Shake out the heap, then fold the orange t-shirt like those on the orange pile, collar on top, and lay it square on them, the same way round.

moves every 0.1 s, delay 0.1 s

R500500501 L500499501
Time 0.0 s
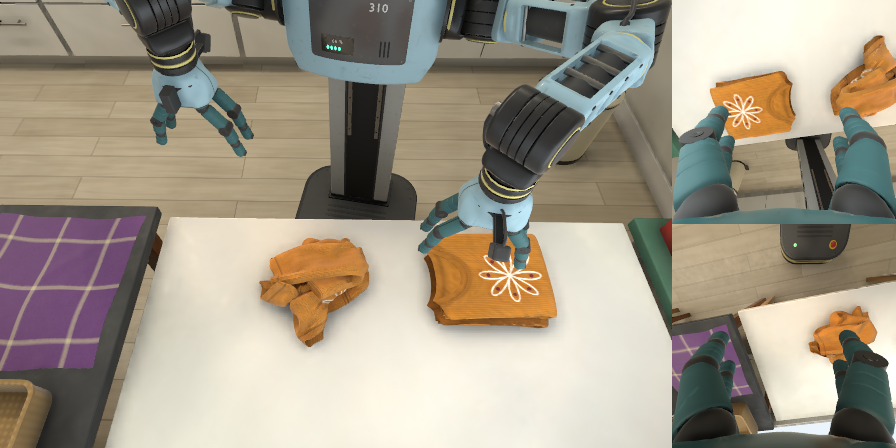C558 R446622369500600500598500480112t519434631i519566631m481566631r481434631e403581430 L548631323500600500402500519112t519566631i519434631m481434631r481566631e597587381

B503498502
B512494507
B524488514
B535483520
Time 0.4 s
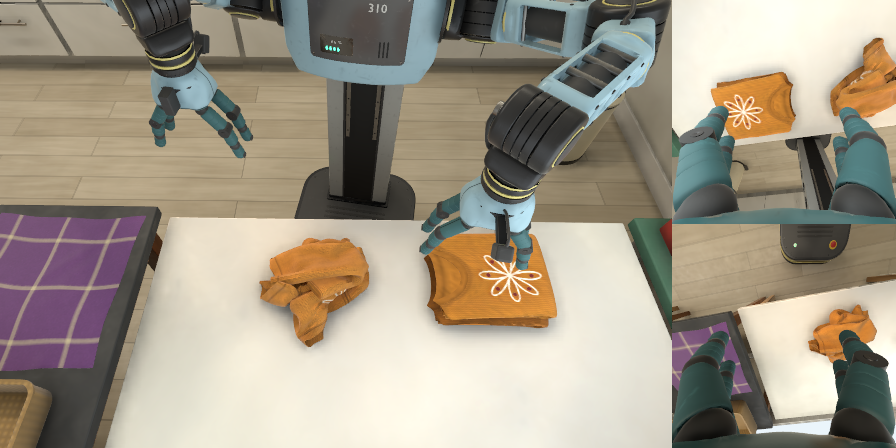C558 R446621364500600500598500482112t519434631i519566631m481566631r481434631e400581423 L548630321499600500402499517112t519566631i519434631m481434631r481566631e595587378

B543479524
B549476528
B551475529
B550476529
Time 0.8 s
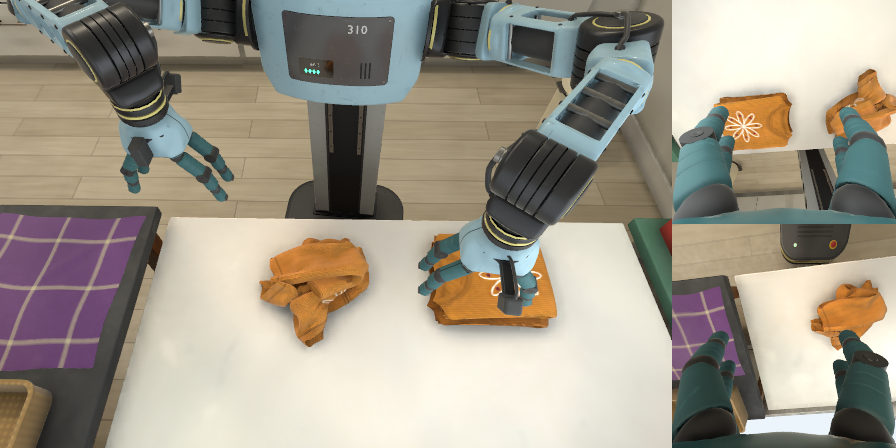C558 R440622340500600500600500490112t519434631i519566631m481566631r481434631e391581397 L545631304500600501400500510112t519566631i519434631m481434631r481566631e589587367

R501498503 L501499503 B545478526
B539481523
B529486517
B518491510
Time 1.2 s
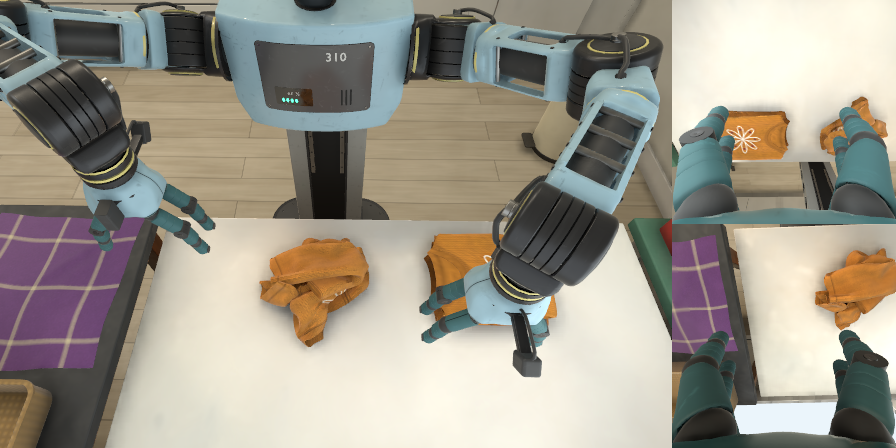C558 R438622320500600500600500497112t519434631i519566631m481566631r481434631e385581374 L545631292500600501400500503112t519566631i519434631m481434631r481566631e585587357

hold
hold
hold
hold
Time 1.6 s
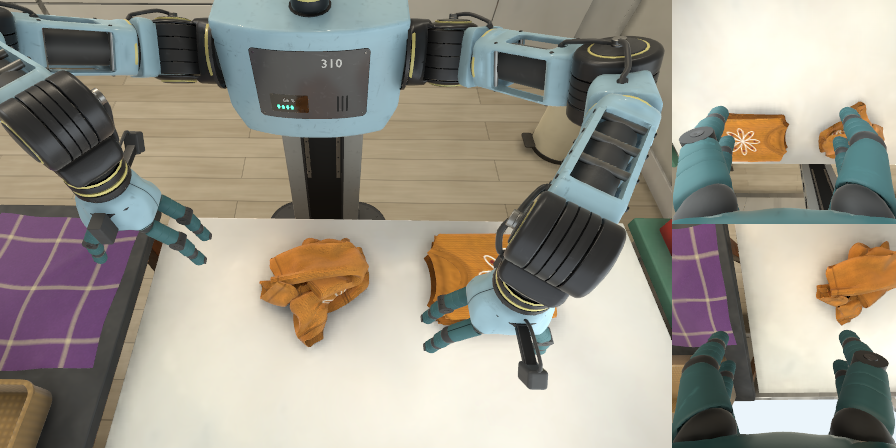C558 R438622319500600500600500498112t519434631i519566631m481566631r481434631e384581372 L546630292500600500400500502112t519566631i519434631m481434631r481566631e585587356

hold
hold
hold
hold
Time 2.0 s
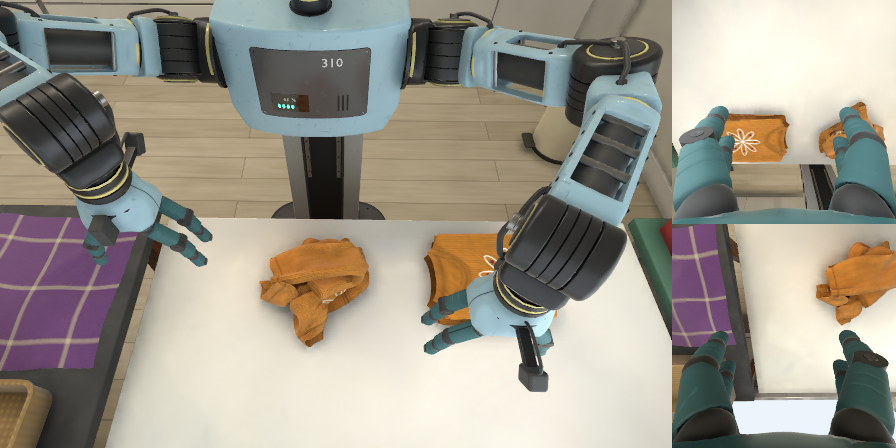C558 R438622318500600500600500498112t519434631i519566631m481566631r481434631e384581371 L545631291500600501400500502112t519566631i519434631m481434631r481566631e584587356

hold
hold
hold
R508503500500499500500t500501500i500499500m500499500r500501500
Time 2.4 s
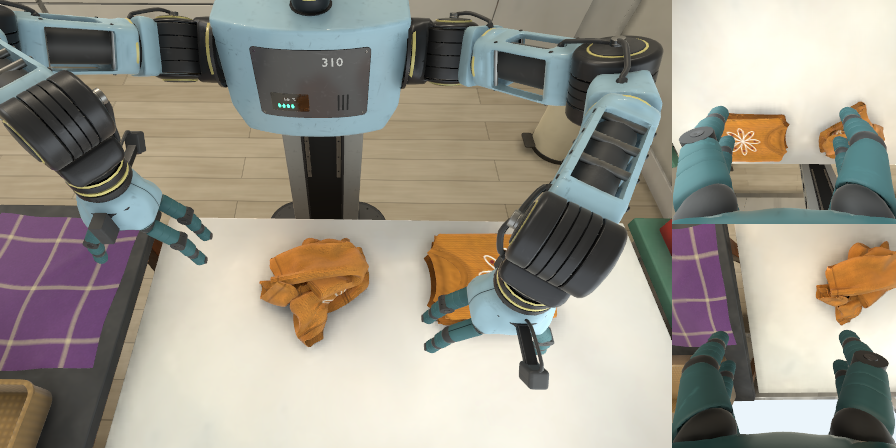C558 R438622318500600500600500498112t519434631i519566631m481566631r481434631e384581371 L545631291500600500400500502112t519566631i519434631m481434631r481566631e584587356

R517507499500498500500t500506502i500492503m500492503r500508503
R530514498500496500500t500504500i500496500m500496500r500504500
R539520496500495500500t500510499i500490499m500490499r500510499
R545526496500493500500t500509499i500492499m500492499r500508499
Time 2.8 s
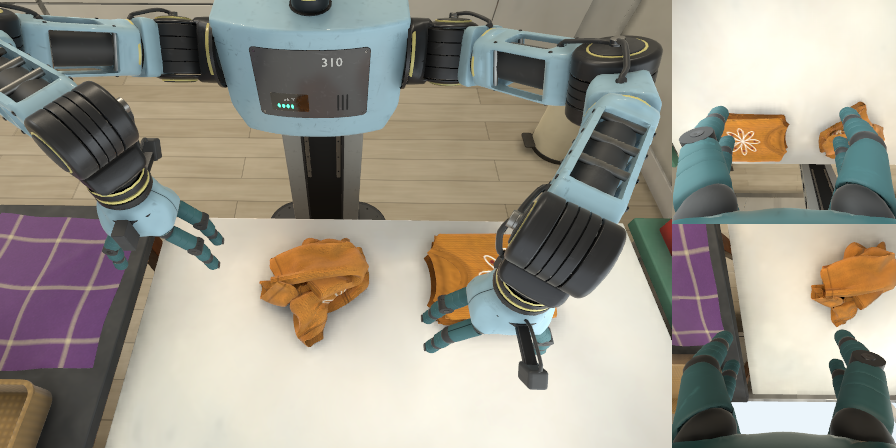C558 R446626317500600500600500501104t519440632i519560632m481560632r481440632e389581367 L545630291500600500400500502112t519566631i519434631m481434631r481566631e584587356

R547531496499493499500t500510499i500491499m500491499r500509499
R546535497499492499500t500510500i500490500m500490500r500510500
R544537497499492499500t500506501i500492501m500492501r500508501
R540539498500492499500t500504500i500497500m500497500r500503500
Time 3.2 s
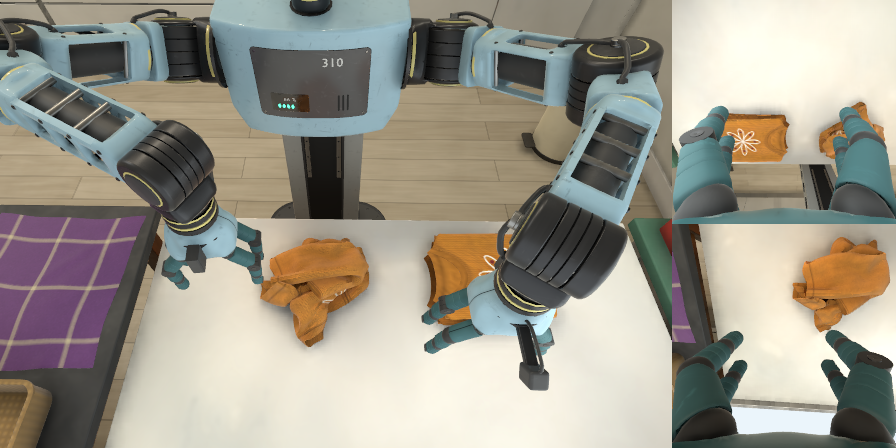C558 R462638316499600500599501510080t519452631i519549632m481549632r481451632e398583358 L545631291500600500400500502112t519566631i519434631m481434631r481566631e584587356

R537541498500493499500t500510500i500490500m500490500r500510500
R533544499500494499500t500510499i500491499m500491499r500509499
R529546500499496499500t500511499i500490499m500490499r500510499
R524547501t500512500i500490499m500490499r500510499e522515486
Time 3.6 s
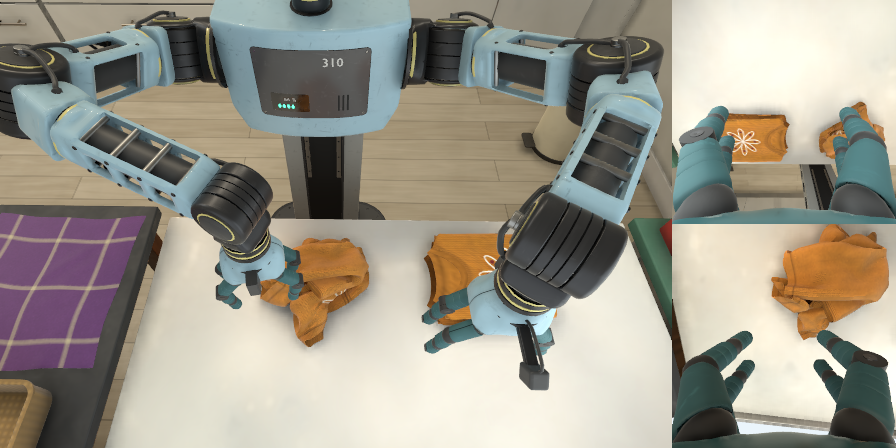C558 R474652315500600501598500517062t519462631i519540631m481540631r481460631e407588351 L546631291500600500400500502112t519566631i519434631m481434631r481566631e584587356

R520545501t500512500i500488500m500488500r500512500
R514539501t500505500i500488500m500488500r500512500
R509530501t500505500i500495500m500495500r500505500
R505518502i500495500m500495500r500505500
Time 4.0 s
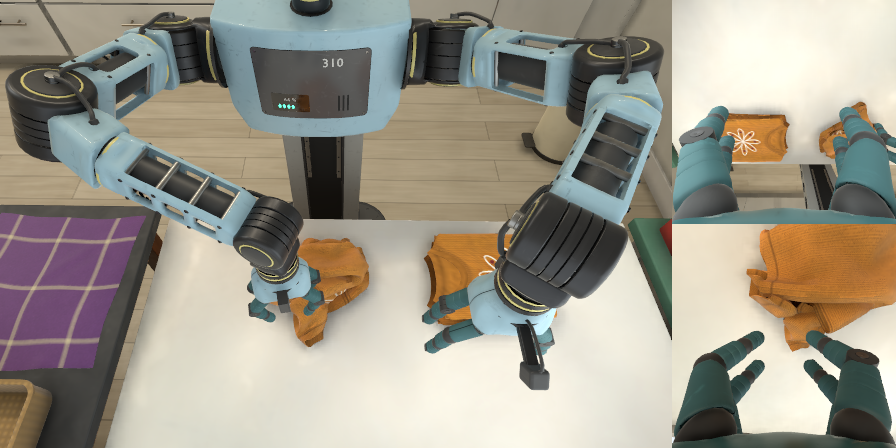C558 R480666315500600500598500518040t519472631i519528631m481528631r481472631e413592348 L546631291500600500400500502112t519566631i519434631m481434631r481566631e584587356

Rt500505499i500493498m500493498r500507498
Rt500510497i500485496m500485496r500515496
Rt500502500i500497500m500497500r500503500
Rt500498501i500502501m500502501r500498501
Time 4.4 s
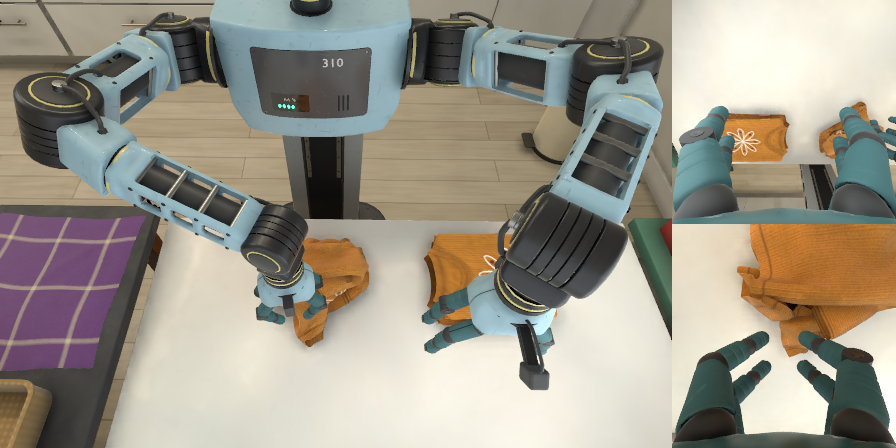C558 R480668315500600500598500518023t519480629i519519629m481519629r481481629e414593348 L546631291500600500400500502112t519566631i519434631m481434631r481566631e584587356

Ri500506502m500506502r500494502
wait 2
R499499501
hold
R499499502
R499499502
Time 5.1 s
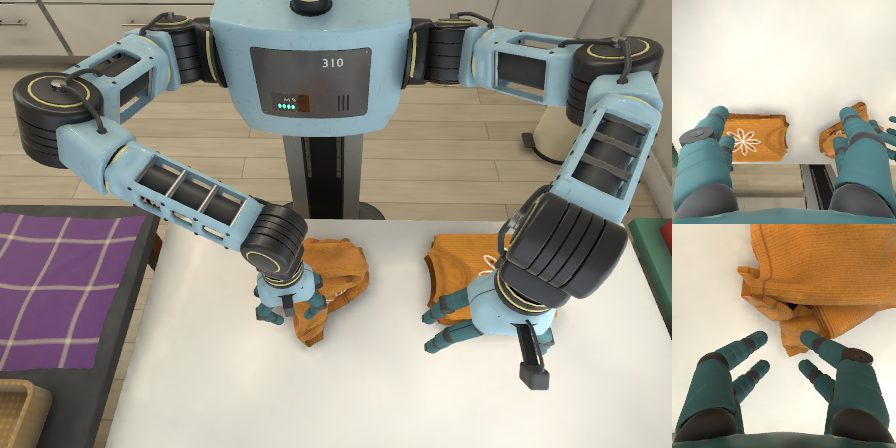C558 R480668315500600500598500518033t519475631i519525631m481525631r481475631e413593348 L546631291500600500400500502112t519566631i519434631m481434631r481566631e584587356

hold
hold
R499502499
R499505498
R500510497
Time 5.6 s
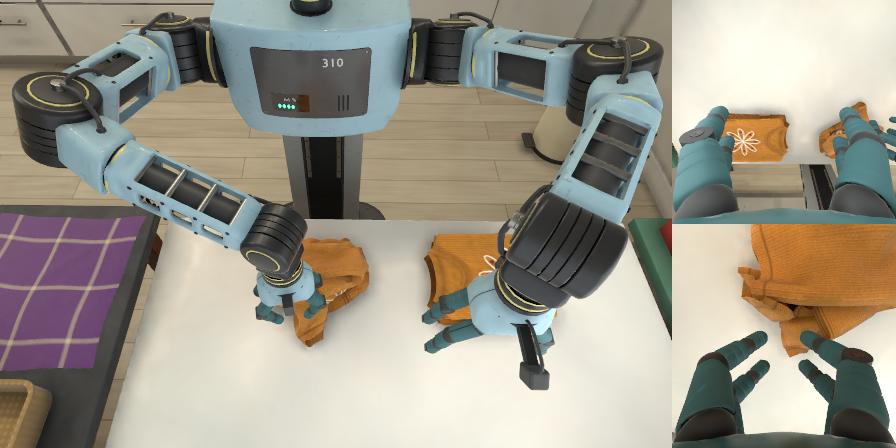C558 R480668315500600500598500518033t519475631i519525631m481525631r481475631e414593347 L546631291500600500400500502112t519566631i519434631m481434631r481566631e584587356

R500514496
R500517496
R500519498
R500519500
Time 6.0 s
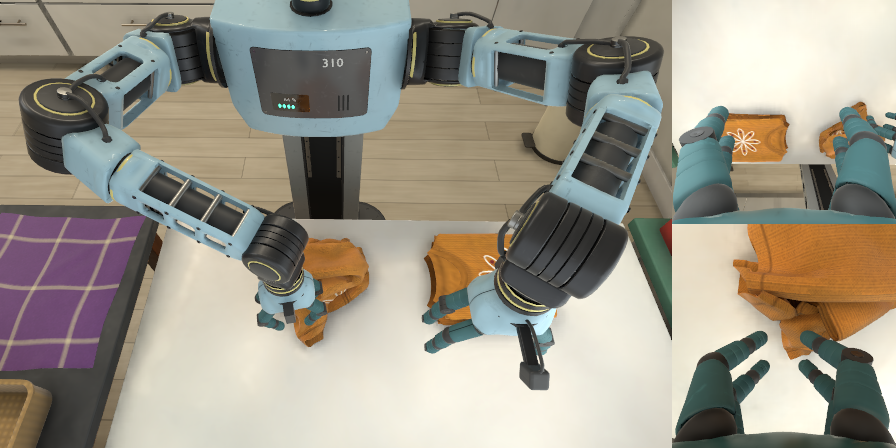C558 R480673313500600500598500518033t519475631i519525631m481525631r481475631e415596346 L546631291500600500400500502112t519566631i519434631m481434631r481566631e584587356

R500520502
R500519503
R500517505
R500514506
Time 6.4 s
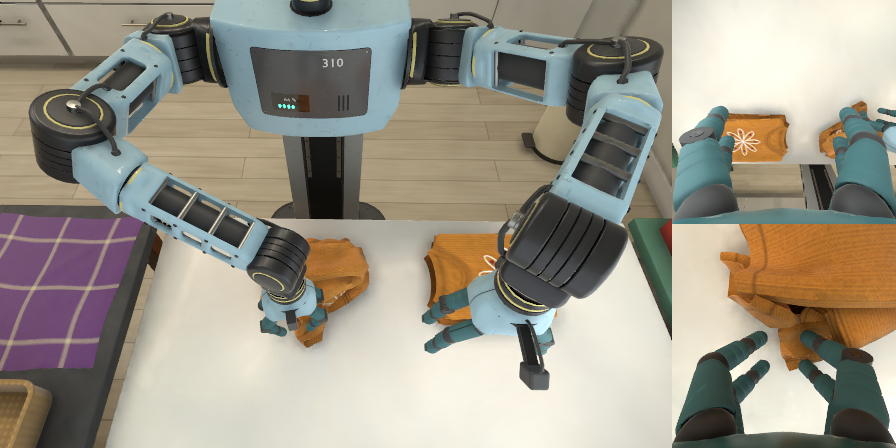C558 R480680313500600500598500518033t519475631i519525631m481525631r481475631e416599345 L546631291500600500400500502112t519566631i519434631m481434631r481566631e584587356

R500511506
hold
hold
Ri500502501
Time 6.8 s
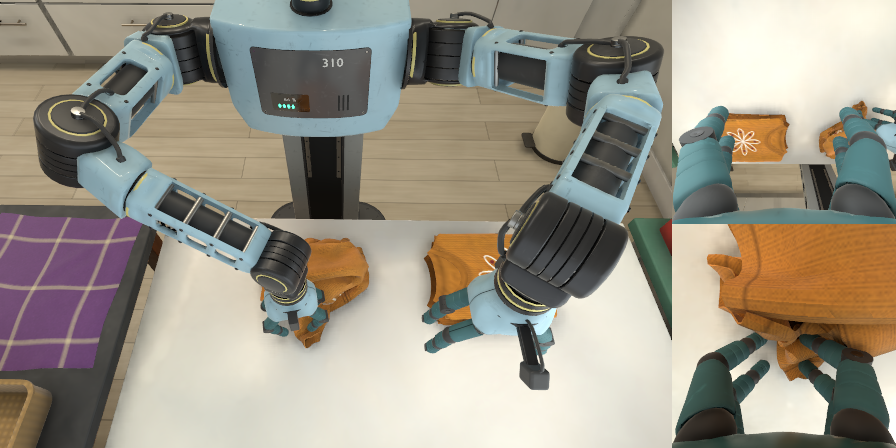C558 R481683315501600500598499518032t519475631i519523630m481525631r481475631e416600345 L546631291500600500400500502112t519566631i519434631m481434631r481566631e584587356

hold
Ri500503501
Rm500501500
hold
Rt500501500i500500501m500498500r500502500
Rt500509497i500488497m500486496r500514496
Rt500516495i500477492m500476491r500524491
Rt500518494i500474490m500474489r500526489
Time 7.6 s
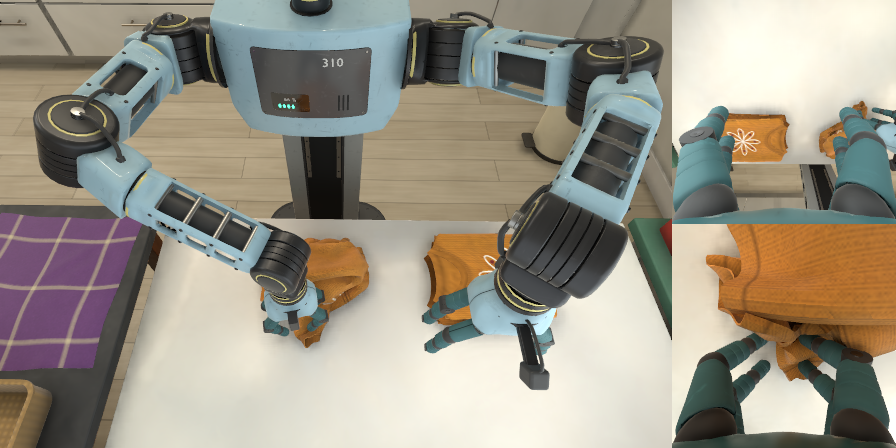C558 R481683315501600500598499518023t519480630i519519629m481519630r481481630e416600345 L546631291500600500400500502112t519566631i519434631m481434631r481566631e584587356

Rt500517493i500475488m500476488r500524488
Rt500511497i500485494m500486494r500514494
Rt500513495i500482491m500483491r500517491
Rt500514494i500481490m500481490r500519490
Rt500516493i500479488m500480489r500520489
